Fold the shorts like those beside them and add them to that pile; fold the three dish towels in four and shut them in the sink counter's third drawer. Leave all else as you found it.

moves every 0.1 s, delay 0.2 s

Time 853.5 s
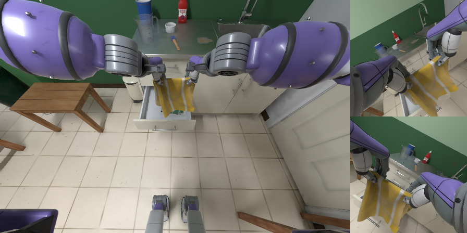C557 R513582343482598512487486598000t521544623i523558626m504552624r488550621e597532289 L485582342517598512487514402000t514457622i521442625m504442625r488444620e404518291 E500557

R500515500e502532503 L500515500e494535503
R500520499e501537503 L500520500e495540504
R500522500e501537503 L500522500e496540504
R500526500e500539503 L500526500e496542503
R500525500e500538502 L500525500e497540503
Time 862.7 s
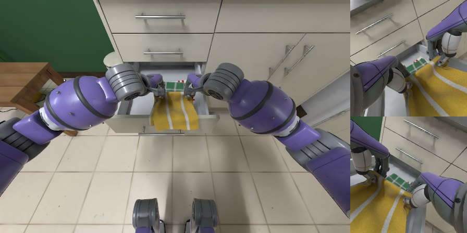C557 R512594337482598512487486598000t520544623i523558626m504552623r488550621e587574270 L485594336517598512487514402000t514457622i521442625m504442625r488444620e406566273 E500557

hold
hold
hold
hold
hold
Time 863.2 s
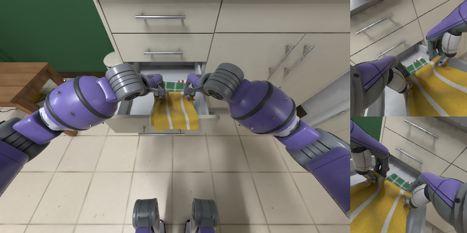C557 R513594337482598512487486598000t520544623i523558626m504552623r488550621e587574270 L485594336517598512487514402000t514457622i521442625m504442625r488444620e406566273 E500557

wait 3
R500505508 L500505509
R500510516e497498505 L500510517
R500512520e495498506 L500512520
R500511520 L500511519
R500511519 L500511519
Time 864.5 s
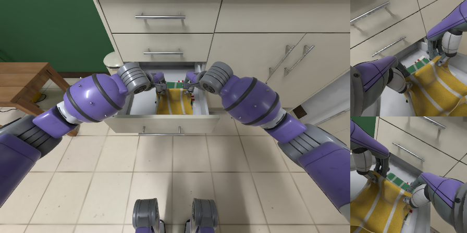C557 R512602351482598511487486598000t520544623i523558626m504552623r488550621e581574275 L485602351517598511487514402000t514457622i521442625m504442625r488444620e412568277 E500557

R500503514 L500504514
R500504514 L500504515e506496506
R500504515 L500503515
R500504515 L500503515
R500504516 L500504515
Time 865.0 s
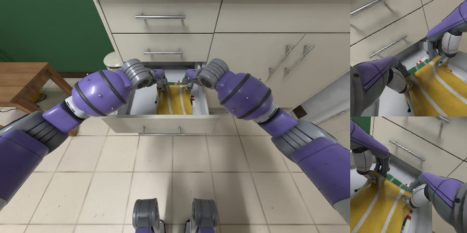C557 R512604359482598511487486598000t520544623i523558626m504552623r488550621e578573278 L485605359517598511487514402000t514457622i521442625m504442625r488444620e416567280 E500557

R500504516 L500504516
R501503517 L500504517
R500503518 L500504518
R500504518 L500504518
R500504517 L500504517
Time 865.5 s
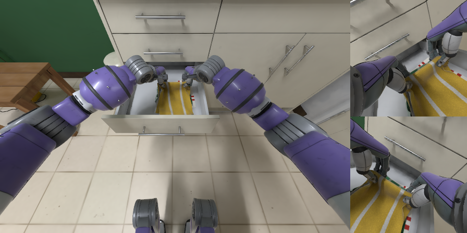C557 R513606368482598511487486598000t520544623i523558626m504552623r488550621e573571282 L485607367517598511487514402000t514457622i521442625m504442625r488444620e421566284 E500557

R501505516 L500505516
R500507514 L500507514
R500508514e491494507 L500509513
R500509513 L500509513
R500509513 L500508514
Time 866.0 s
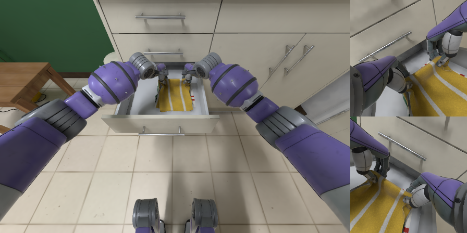C557 R513610376482598511487486598000t520544623i523558626m504552623r488550621e567569285 L485610376517598511487514402000t514457622i521442625m504442625r488444620e427565287 E500557

R500509513 L500508513
R500508511500500500500 L500508511
R501507509499500500500 L500508509499500501500
R500507509499500499500 L500508508
R500508508498500499500 L500507508499499500500
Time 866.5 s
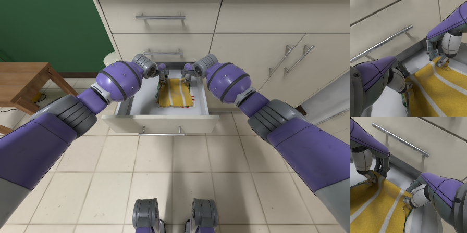C557 R513614383482598511487487598000t520544623i523558626m504552623r488550621e561567288 L485614382517598511487513402000t514457622i521442625m504442625r488444620e434564290 E500557

R500508508 L500508508499499500500
R500506508499500500500 L500507508499500500500
R500505505 L500505505
hold
hold
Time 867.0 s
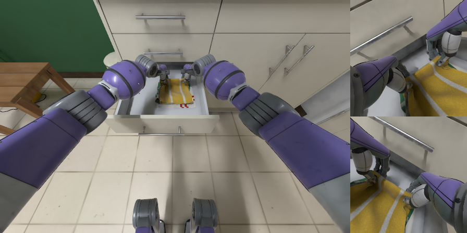C557 R513618387483598508487490599000t520544623i523558626m504552623r488550621e554564291 L485618386517598509487511401000t514457622i521442625m504442625r488444620e441562292 E500557

hold
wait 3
L500500499
hold
hold
hold
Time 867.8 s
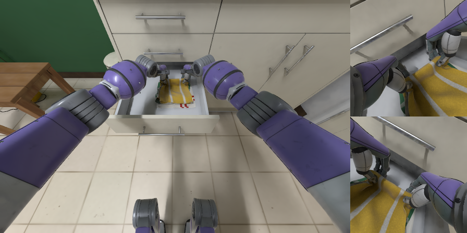C557 R513618387483598508487490599000t520544623i523558626m504552623r488550621e554564291 L485618386517598509487511401000t514457622i521442625m504442625r488444620e440562292 E500557

R500493494 L500493495
R500486488501500500500 L500486489501500500500
R500483486502500500500 L500483485e475501495
R500484486 L500484485501500500500
R500484486501500501500 L500483486501500500500
R500483485502500501500 L500483486501500499500
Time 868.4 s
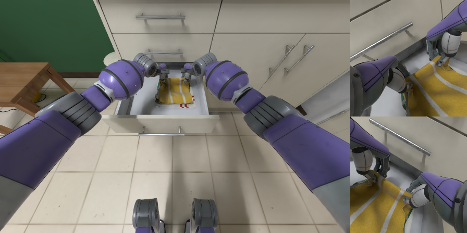C557 R513612383483598510487488598000t520544623i523558626m504552623r488550621e563567288 L485613382517598510487512402000t514457622i521442625m504442625r488444620e431563290 E500557

R500481484501500500500 L500482484501500499500
R500480483e516498495 L500481482
R500480482e516496496 L500479481
R500480481 L500479482
R500480481 L500480482
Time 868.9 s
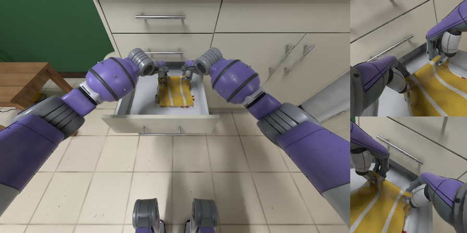C557 R513603374483598512487486598000t520544623i523558626m504552623r488550621e572567285 L485603373517598512487514402000t514457622i521442625m504442625r488444620e423563286 E500557

R500479482 L500480482
R500479481 L500479481
R500480481 L500479481
R500480481 L500479481
R500479481 L500480481e489491499
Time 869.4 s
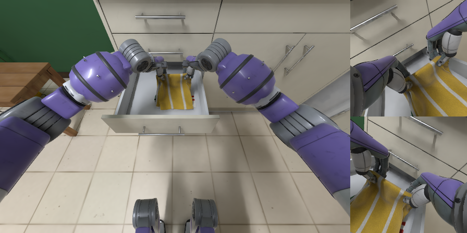C557 R513592364483598512487486598000t520544623i523558626m504552623r488550621e578566283 L485592363517598512487514402000t514457622i521442625m504442625r488444620e416561284 E500557

R500479481 L500480481
R499480481 L500480481
R500480481 L500480481
R500480481e508492500 L500481481
R500481482 L500481482
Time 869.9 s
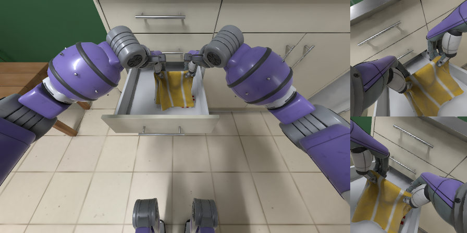C557 R513580352483598512487486598000t520544623i523558626m504552623r488550621e582564282 L485580352517598512487514402000t514457622i521442625m504442625r488444620e411557283 E500557

R500482482 L500481482
R500482482 L500482482
R500483483 L500483483
R500490490 L500489489
R500496496
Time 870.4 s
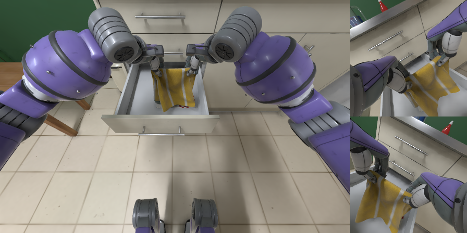C557 R513570343483598512487486598000t520544623i523558626m504552623r488550621e584561282 L485570342517598512487514402000t514457622i521442625m504442625r488444620e409554283 E500557

hold
hold
hold
hold
hold
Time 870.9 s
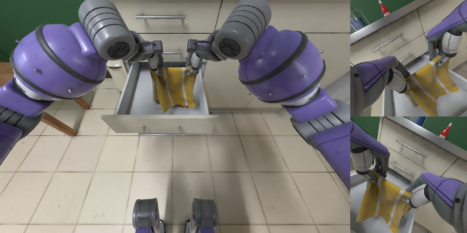C557 R513569342483598512487486598000t520544623i523558626m504552623r488550621e584561282 L485569341517598512487514402000t514457622i521442625m504442625r488444620e408554283 E500557

hold
hold
hold
hold
hold
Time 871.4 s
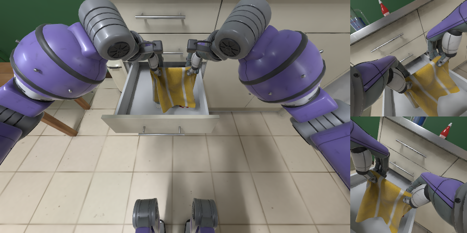C557 R513569342483598512487486598000t520544623i523558626m504552623r488550621e584561282 L485569341517598512487514402000t514457622i521442625m504442625r488444620e408554283 E500557

hold
hold
hold
hold
hold
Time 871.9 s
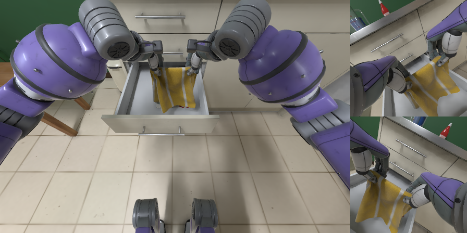C557 R513569342483598512487486598000t520544623i523558626m504552623r488550621e584561282 L485569341517598512487514402000t514457622i521442625m504442625r488444620e408554283 E500557

hold
hold
hold
hold
hold
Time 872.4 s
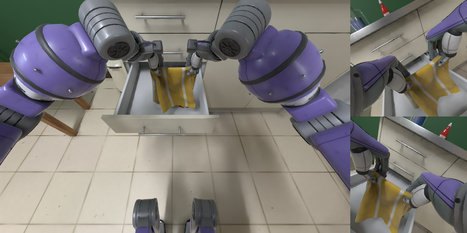C557 R513569342483598512487486598000t520544623i523558626m504552623r488550621e584561282 L485569341517598512487514402000t514457622i521442625m504442625r488444620e408554283 E500557

hold
hold
hold
hold
hold
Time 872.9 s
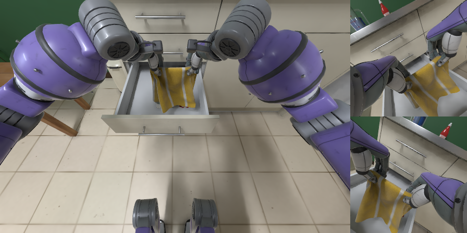C557 R513569342483598512487486598000t520544623i523558626m504552623r488550621e584561282 L485569341517598512487514402000t514457622i521442625m504442625r488444620e408554283 E500557

hold
hold
hold
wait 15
R490499499 L490499499
R480498498 L481497498
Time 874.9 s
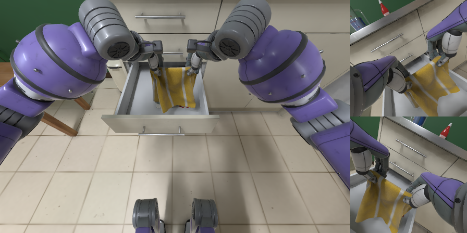C557 R513569342483598512487486598000t520544623i523558626m504552623r488550621e584561282 L485569341517598512487514402000t514457622i521442625m504442625r488444620e408554283 E500557

R475497498 L475497498
R476496498 L476497498
R477497498 L477497498e481492486
R476497498 L476497498
R476497498 L476497497
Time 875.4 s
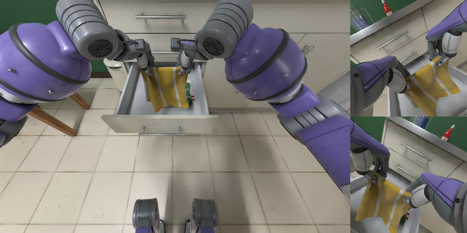C557 R502568341483598512487486598000t520544623i523558626m504552623r488550621e575561287 L475568340517598512487514402000t514457622i521442625m504442625r488444620e399552276 E500557

R477497498 L476497497
R477497498e482495509 L476496498
R476497498 L476497498
R477497498 L477497498
R476497497 L476497498
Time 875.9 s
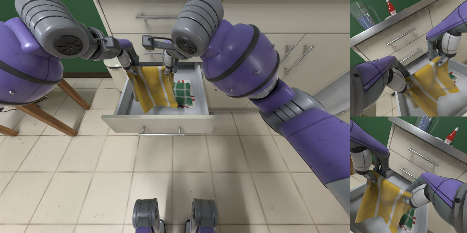C557 R490566340483598512487486598000t520544623i523558626m504552623r488550621e564559292 L462566339517598512487514402000t514457622i521442625m504442625r488444620e391549268 E500557

R476496497e484490507 L477497498
R476497498e486485508 L476498498
R477497498e485487507 L476497498
R478497498 L478497498
R486498498 L485498499
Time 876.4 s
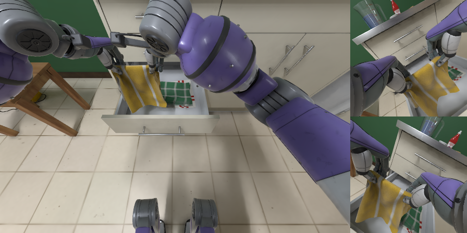C557 R477565339483598512487486598000t520544623i523558626m504552623r488550621e555554296 L449565338517598512487514402000t514457622i521442625m504442625r488444620e384545259 E500557

hold
R500500500
hold
hold
hold
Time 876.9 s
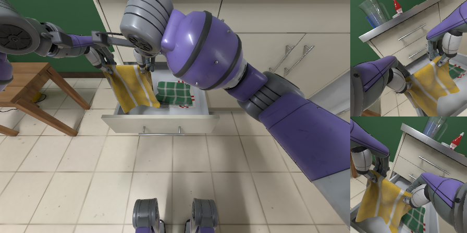C557 R472564338483598512487486598000t520544623i523558626m504552623r488550621e551553296 L444564338517598512487514402000t514457622i521442625m504442625r488444620e382544257 E500557

hold
hold
hold
hold
hold
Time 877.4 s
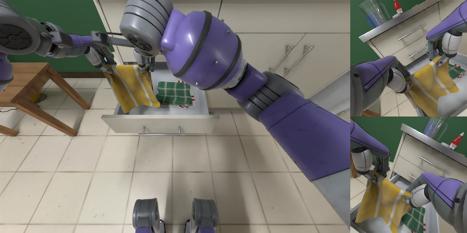C557 R472564338483598512487486598000t520544623i523558626m504552623r488550621e551553296 L444564338517598512487514402000t514457622i521442625m504442625r488444620e382544257 E500557

hold
hold
hold
hold
hold
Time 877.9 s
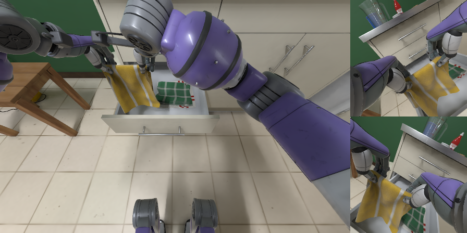C557 R472564338483598512487486598000t520544623i523558626m504552623r488550621e551553296 L444564338517598512487514402000t514457622i521442625m504442625r488444620e382544257 E500557

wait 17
R510503498 L510503498
R519507496 L519507496
R523508496 L523509495
R523508496 L523508495
R523508495 L522508495
R523509495 L523508495e509506512
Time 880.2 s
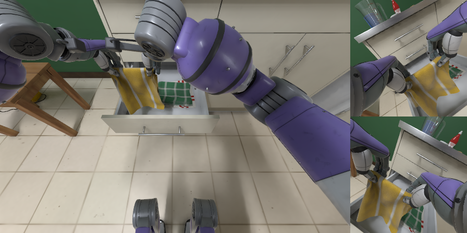C557 R480567337483598512487486598000t520544623i523558626m504552623r488550621e560557294 L452567336517598512487514402000t514457622i521442625m504442625r488444620e385547261 E500557

R523508495e524504492 L523508495
R523508495 L523508495
R523508495 L524508495
R523509496 L523508495
R523508496 L522508495
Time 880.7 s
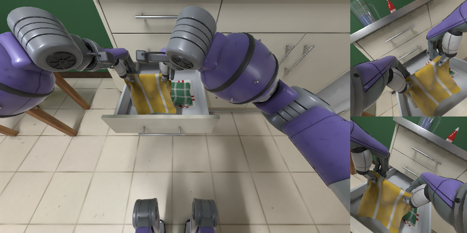C557 R492571334483598512487486598000t520544623i523558626m504552623r488550621e572560289 L464571333517598512487514402000t514457622i521442625m504442625r488444620e391551267 E500557

R522508495 L522508495
R523508495 L523508495
R523508496 L523508496
R523508496e524499485 L523508496
R521509495 L521509496
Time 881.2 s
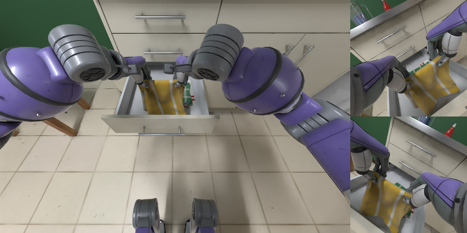C557 R504575332483598512487486598000t520544623i523558626m504552623r488550621e584563282 L476576331517598512487514402000t514457622i521442625m504442625r488444620e399557273 E500557

R514513498 L514513498
R505517502 L505517502
R500519505 L500519504
R500519504 L500519504e498505496
R500519504 L500520504
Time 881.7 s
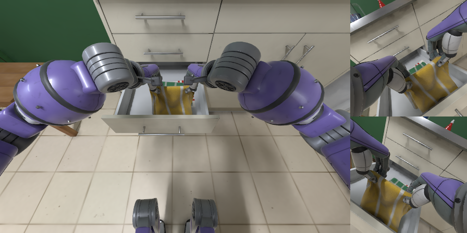C557 R511583331483598511487486598000t520544623i523558626m504552623r488550621e590565276 L483583331517598512487514402000t514457622i521442625m504442625r488444620e404562275 E500557

R500518504 L500517505
R500515507 L500515507
R500512511 L500512510
R500511513 L500511512
R500511513 L500511513
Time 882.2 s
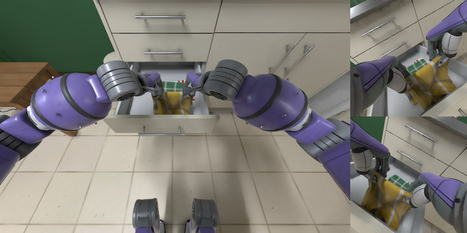C557 R511591334483598511487486598000t520544623i523558626m504552623r488550621e590568274 L483591333517598512487514402000t514457622i521442625m504442625r488444620e404564273 E500557

R500511512 L500511512
R500510512e498499502 L499510513
R500506514 L500507514
R500502516 L500503516
R500502517 L500501517
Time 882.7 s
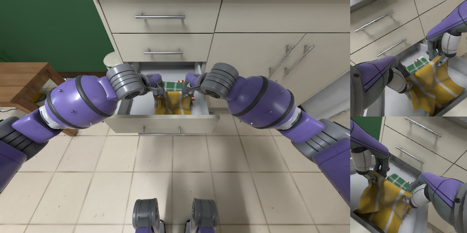C557 R511597341483598511487486598000t520544623i523558626m504552623r488550621e588568275 L483597340517598511487514402000t514457622i521442625m504442625r488444620e407566274 E500557

R500501517 L500500517
R501501517 L500501517
R500500517 L500501517
R500501517 L500501517
R500501516 L500501516e506495507
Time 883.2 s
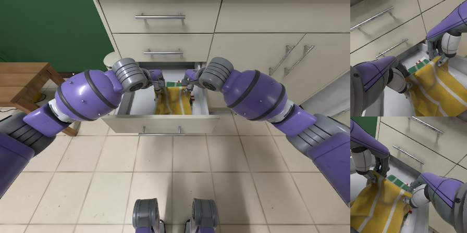C557 R511598350483598511487486598000t520544623i523558626m504552623r488550621e584567278 L483598349517598511487514402000t514457622i521442625m504442625r488444620e410565277 E500557

R500500510 L500500510
hold
L500500500
L500500500
hold
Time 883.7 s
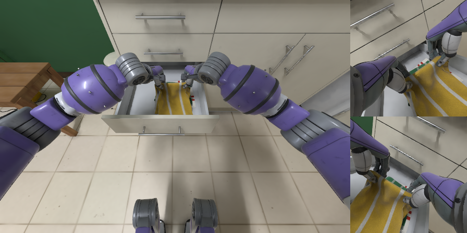C557 R511598355483598511487486598000t520544623i523558626m504552623r488550621e582567280 L483598355517598512487514402000t514457622i521442625m504442625r488444620e412564279 E500557

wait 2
R500497505 L500496504
R500493509 L500493508
R500490510 L500491511
R500493509 L500493510
R500500511 L500499511
R500507513 L500507512
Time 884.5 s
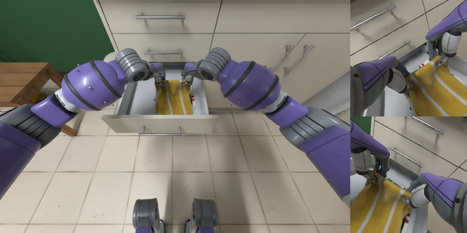C557 R511595358483598511487486598000t520544623i523558626m504552623r488550621e581565282 L483596358517598512487514402000t514457622i521442625m504442625r488444620e413563281 E500557

R500511513 L500512513
R500512512 L500512513
R500512512 L500512513
R500512513e494499504 L500512512
R500512513 L500513512
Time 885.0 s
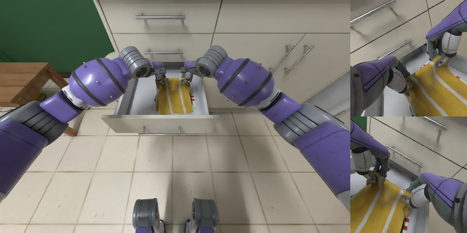C557 R511599365483598511487486598000t520544623i523558626m504552623r488550621e577566284 L483600365517598511487514402000t514457622i521442625m504442625r488444620e417564283 E500557

R500512513 L500513512
R500513512 L500512512
R500513512 L500512512
R501513512 L500513513
R500512512 L500513513
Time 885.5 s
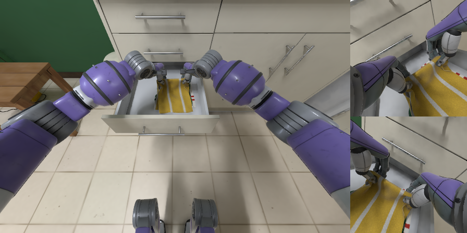C557 R511606372483598511487486598000t520544623i523558626m504552623r488550621e572566286 L483606371517598511487514402000t514457622i521442625m504442625r488444620e422565285 E500557

R500512511500500500500 L500512511
R500512511499500500500 L500512510499500501500
R500512510 L500511510
R500511509499500500500 L500511510499500500500
R500511509499500500500 L500511509499500500500
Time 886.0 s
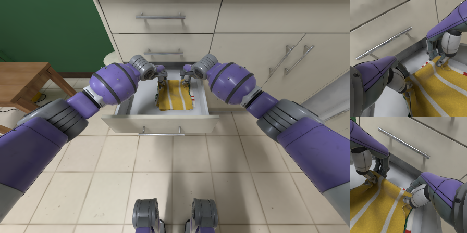C557 R511613378483598510487488598000t520544623i523558626m504552623r488550621e566566288 L484613377517598510487512402000t514457622i521442625m504442625r488444620e429565287 E500557

R500510509499500500500 L500511509499500500500
R501507506
L500502502
R500500500
hold
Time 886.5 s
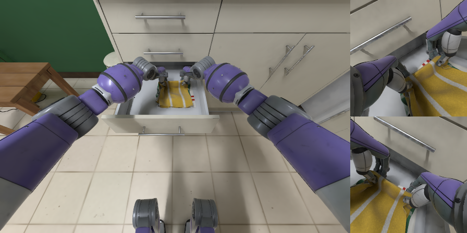C557 R512618382483598508487489599000t520544623i523558626m504552623r488550621e562565289 L484618381517598509487511401000t514457622i521442625m504442625r488444620e433565289 E500557

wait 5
R500500501t498523488 L500501501t504478490i499516494r500501500
R500501502t497514493i497486495m500499499r500503500 L500501502t503487494i500510496m500506497r500499500
Rt495498499i497497498m500506501r500508500 Lt502502500i500502499m500500499r500496501
R500500502t495493501i498499499m500506502 L500500502501500500500t501509502i501498500m500499500
R500500502501500500500t495486501i499506499m500512502r500511500 L500501502t501514502i500492500m501493500r500492501
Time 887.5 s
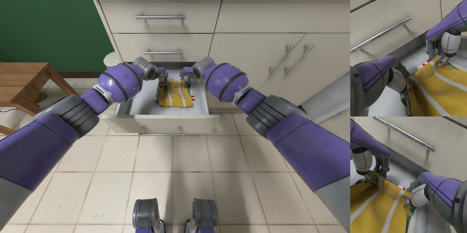C557 R511618382483598509487489599000t519543623i522558626m504553623r488553621e561565289 L484618381517598509487511402001t514458622i521442625m504441625r488442621e434565289 E500557

R500501502t497490501i500503500m500506501r500504500 L499501502t501511502i500495501m500496501r500497500
R500501502501500500500t499490500i500507500m500508500r500507500 L500501502501500500500t500509500i500493500m500493500r500493500
Rt500497500i500503500m500502500r500503500 L500500502t500502500i500498500m500498500r500498500
R500500502501500500500t501494500i500507500m500507500r500508500 L500501501t500506500i500493500m500493500r500493500
R500501502t500498500i500503500m500503500r500504500 L500500502501500500500t500502500i500498500m500498500r500498500
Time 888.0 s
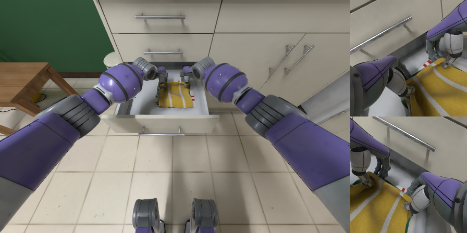C557 R511618383483598510487488598021t514529624i521564625m504565625r488564621e560565290 L483618383517598510487513402023t515472624i521434625m504434625r488434622e434565289 E500557

R500501502501500500500t500493500i500507500m500507500r500508500 L500500502t500507500i500493500m500493500r500493500
R500501502t500497500i500503500m500502500r500503500 L500501502501500500500t500502500i500499500m500498500r500498500
R500501504502500500500t500492500i500507500m500507500r500507500 L500501504502500500500t500507500i500494500m500494500r500493500
R500500506503500501500t500497500i500502500m500502500r500502500 L500501506503500499500t500502500i500498500m500498500r500498500
R500500507504500501500t500495500i500505500m500505500r500505500 L500500507503500499500t500505500i500495500m500496500r500495500
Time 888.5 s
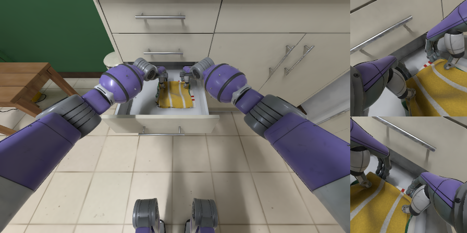C557 R511618385483598512487486598035t515522624i521572625m504572625r488572621e559565290 L483618384517598512487515402035t515478624i521428625m504428625r488428622e435565289 E500557

R500500508504500500500i500502500m500502500r500502500 L500500508504500500500t500502500i500498500m500498500r500498500
R500500508503500500500t500497500i500503500m500503500r500503500 L500500508504500500500t500503500i500497500m500497500r500497500
R500500507503500500500t500498500i500502500m500502500r500502500 L500500508504499499500t500502500
R500500507504500501500 L500500508504500499500t500502500i500498500m500498500
R500499507504500501500 L500499507503500500500r500499500
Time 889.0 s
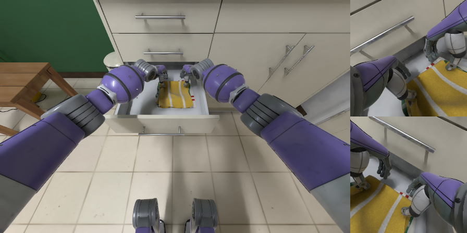C557 R511618389482597519487479597046t515517624i521577625m504577625r488578621e557565290 L484618389518596520487522403045t515483624i521423625m504423625r488423622e438565290 E500557

R501494505 L500494504502500500500e498495502
R500488501 L500488501
R500485499 L499484499
R501484497 L499483496
R504480487e525499495 L495481487499500500500
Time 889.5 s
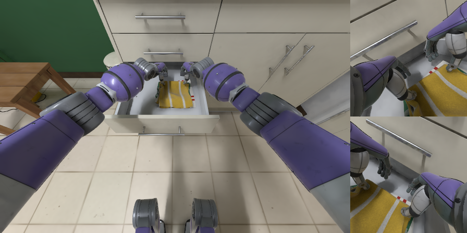C557 R511614391481596521487476596046t515516624i521577625m504578625r488578621e558564291 L483614390518596522487524404046t515484624i521422625m504422625r488422622e436563291 E500557

R509476475499500500500 L491477475
R512475468498500500500 L489474469498500500500
R511475468498500500500 L489475469498500500500
R511475469498500500500 L488475469498500500500
R512475469497500500500 L488475468498500500500i500501500m500501500r500501500
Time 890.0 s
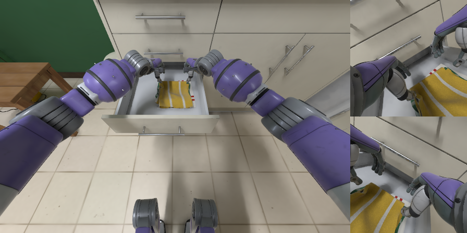C557 R516601377481596520488477597046t515516624i521577625m504578625r488578621e574565285 L478601376518596520488523403046t515484624i521422625m504422625r488422622e421563285 E500557

R513476469 L487476469e471490488
R515476469t500501500r500499500 L485476470498501500500t500499500i499500500m501500500
R516477471498499499500t501505500i500498500m500498500 L484476471497501500500i500501500m500501500
R516478471t500501500r500498500e526488488 L484477471i500501500m500500501r500501500
R516476470498500500500t500503500e526486488 L483477470498500500500t500495500i500503500m500501500
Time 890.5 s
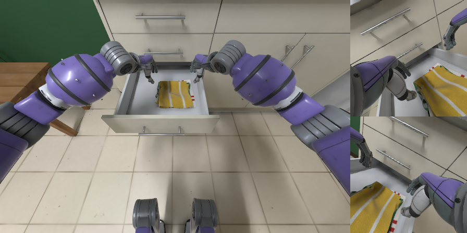C557 R523589363482597518487479597045t515518624i521577625m504577625r488578621e589562279 L472589362518597518487521403045t515483624i521423625m504423625r488423622e406559278 E500557

R516476470498500500500t500499500m500499500 L483476470498500501500t500499500i500501500m500502500r500502500
R516477471498500500500 L484477471t500496500i500502500r500501500
R516478472498500500500 L485477473498500500500t500501500i501500500
R509487483 L491487483i501500500
R503495494 Li500499500
